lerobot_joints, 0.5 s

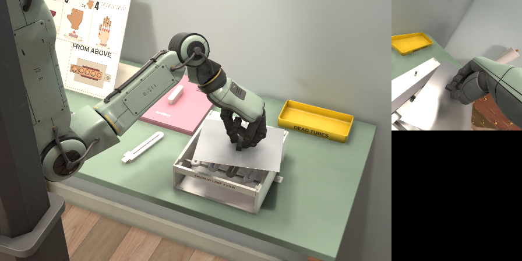R joints 32 -3 116 -28 -89 46, 403 -300 141, 0 0 -100, 11 -99 0, 8, tips 19 41 149, 31 68 151, 8 69 150, -13 50 68. Torso joints 766. Base. Camera -609 -530 1017, 73 25 -64, 33 -94 1
{"j1.pos": 31.7, "j2.pos": -3.3, "j3.pos": 116.5, "j4.pos": -28.4, "j5.pos": -88.7, "j6.pos": 46.3, "grip.pos": 7, "thumb_x.pos": 18.9, "thumb_y.pos": 41.4, "thumb_z.pos": 148.7, "index_x.pos": 30.9, "index_y.pos": 68.0, "index_z.pos": 150.6, "middle_x.pos": 7.6, "middle_y.pos": 69.0, "middle_z.pos": 149.6, "ring_x.pos": -13.4, "ring_y.pos": 50.3, "ring_z.pos": 68.2, "t1.pos": 766.0, "forward.pos": 0.0, "left.pos": 0.0, "turn_left.pos": 0.0}

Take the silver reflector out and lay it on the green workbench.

{"j1.pos": 45.1, "j2.pos": -1.3, "j3.pos": 114.2, "j4.pos": -10.8, "j5.pos": -77.3, "j6.pos": 16.8, "grip.pos": 0, "thumb_x.pos": 20.6, "thumb_y.pos": 57.4, "thumb_z.pos": 143.7, "index_x.pos": 28.7, "index_y.pos": 58.2, "index_z.pos": 147.1, "middle_x.pos": 7.2, "middle_y.pos": 62.2, "middle_z.pos": 146.5, "ring_x.pos": -13.4, "ring_y.pos": 50.7, "ring_z.pos": 67.4, "t1.pos": 766.0, "forward.pos": 0.0, "left.pos": 0.0, "turn_left.pos": 0.0}
